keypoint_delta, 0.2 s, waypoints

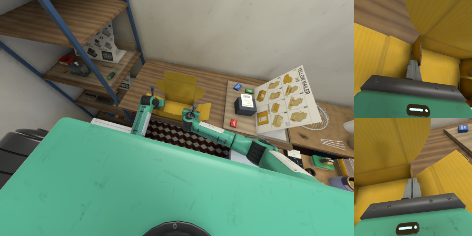R 114 723 479, 23 48 84, 96 1 -27, 2. L -109 733 525, 30 81 51, 95 -20 -23, 0. Base. Head 15 61. Camera 777, 0 88 48, 100 0 0

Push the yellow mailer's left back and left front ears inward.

R500504500505498499496498501 L492498502501499500501499500 E500500
